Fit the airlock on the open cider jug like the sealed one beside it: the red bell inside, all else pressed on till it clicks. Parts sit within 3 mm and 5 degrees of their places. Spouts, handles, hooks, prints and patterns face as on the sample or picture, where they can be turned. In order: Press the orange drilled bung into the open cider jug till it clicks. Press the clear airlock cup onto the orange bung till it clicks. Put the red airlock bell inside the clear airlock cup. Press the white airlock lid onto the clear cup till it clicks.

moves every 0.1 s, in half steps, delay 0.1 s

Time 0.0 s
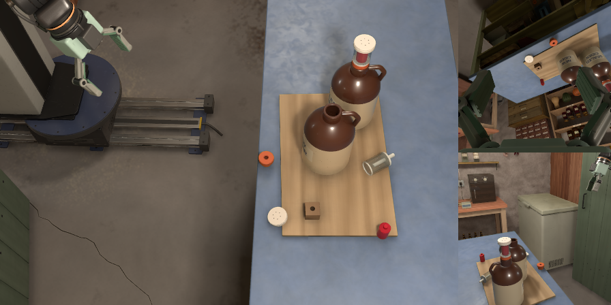C560 R429700414534594497549485586096e398654436

hold
B503500500
B511500500
B522500500
B534500500
B544500500
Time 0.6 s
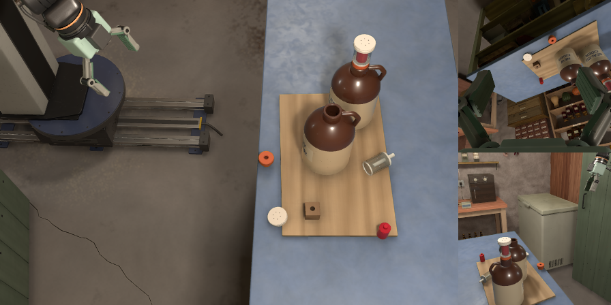C560 R437700413535594497549485586096e406655435

B553500500
B560500500
B565499500
B568499500
B570500500
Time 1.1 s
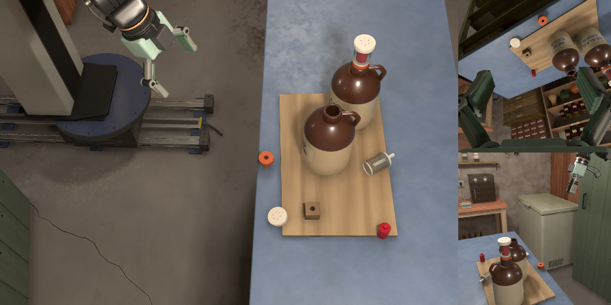C560 R468700410535594497549485586096e437654433

B570500501
B567500501
B562500500
B556500500
B549499500
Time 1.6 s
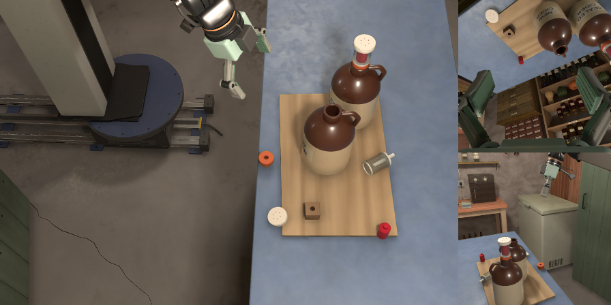C560 R503700408534594497548485586096e471654430

B540499500
B529500500
B517501500
B507500500
hold
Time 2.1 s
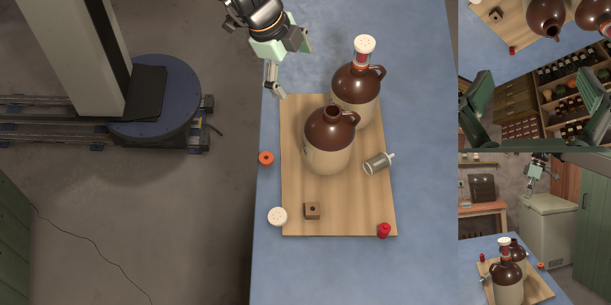C560 R516700407534594497548485586096e485654429

hold
hold
hold
hold
hold
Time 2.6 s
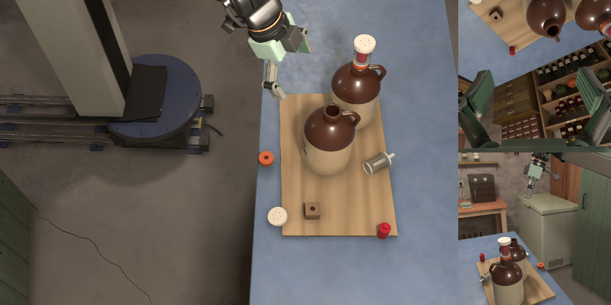C560 R516700407534594497548485586096e485654429

R500502500500500500460
R496510502
R491524505498502501500
R481550510496502502500
R470576516494504501500
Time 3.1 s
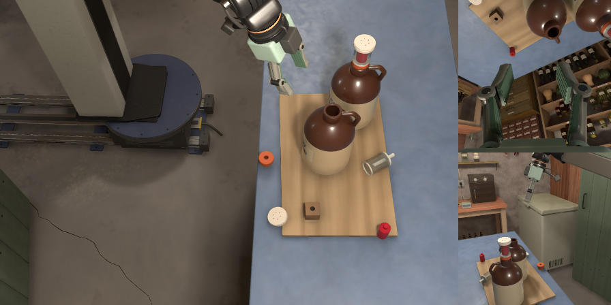C560 R515703407534594496549486586056e484657430

R457604522492504502500
R448622525490506503500
R442636528489506506500
R442640528489508506500
R443642530488508504500
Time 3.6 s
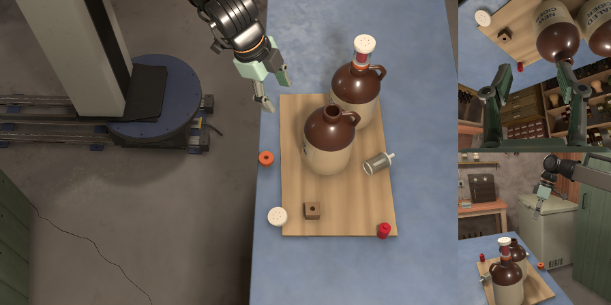C560 R506726412532594489552492585056e476677439

R443642530488508504500
R449640527488506504500
R457638520491506505500
R472628512493504504500
R485616506
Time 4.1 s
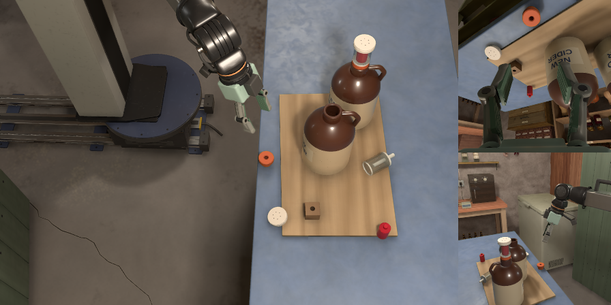C560 R497753417529594482556499583056e468701449

R496590502
R502566499
R502538499
hold
hold
